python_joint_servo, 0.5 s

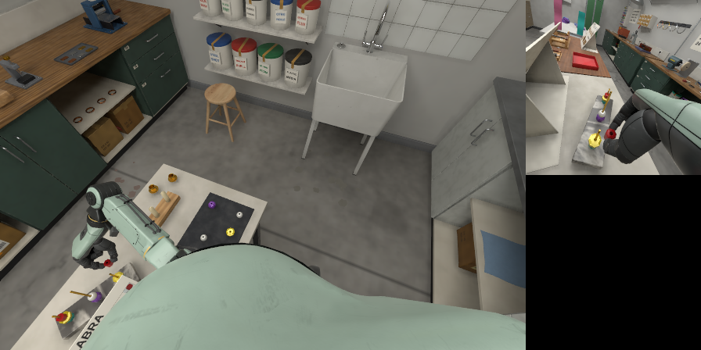R joints -32 27 71 40 -96 -60, 453 404 150, -25 -5 -97, -22 98 0, 7, tips 20 38 148, 21 76 150, 8 53 80, -13 50 71. Torso joints 841. Base. Camera 98 -23 953, 53 -18 -83, -32 -95 0
arm.servo_j([-0.563, 0.476, 1.237, 0.697, -1.672, -1.056])
arm.gripper.move(0.007)
arm.move_thumb(0.020, 0.038, 0.148)
arm.move_index(0.021, 0.076, 0.150)
arm.move_middle(0.008, 0.053, 0.080)
arm.move_ring(-0.013, 0.050, 0.071)
torso.move(0.841)
base.move(0.000, 0.000, 0.000)

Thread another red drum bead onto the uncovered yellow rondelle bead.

arm.servo_j([-0.598, 0.433, 1.282, 0.695, -1.651, -1.027])
arm.gripper.move(0.000)
arm.move_thumb(0.020, 0.041, 0.148)
arm.move_index(0.022, 0.072, 0.149)
